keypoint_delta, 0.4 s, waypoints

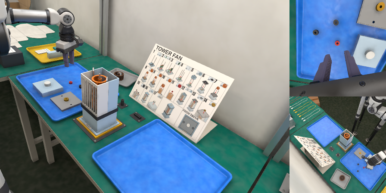R -320 482 945, 0 100 0, -33 0 -94, 30. Base. Camera 607, 7 56 83, 99 -13 0

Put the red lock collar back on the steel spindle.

R498570502501500502499500502 B500500500
